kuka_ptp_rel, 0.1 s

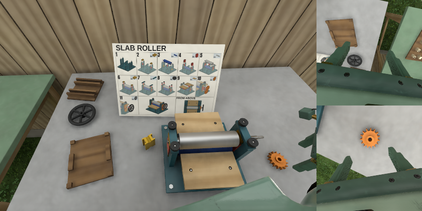R joints -59 43 60 135 -149 114 -70, 170 -491 101, 0 0 -100, 56 -83 0, 85. L joints 110 81 -81 132 150 -128 82, 339 337 291, 3 -1 -100, 29 96 0, 85. Torso joints 323. Base. Head -16 52. Camera 144 -21 551, 59 -17 -79, -28 -96 0

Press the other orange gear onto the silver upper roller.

R: PTP_REL {A1 -0.01, A2 -0.08, A3 -0.20, A4 0.01, A5 0.00, A6 -0.35, A7 -0.26}
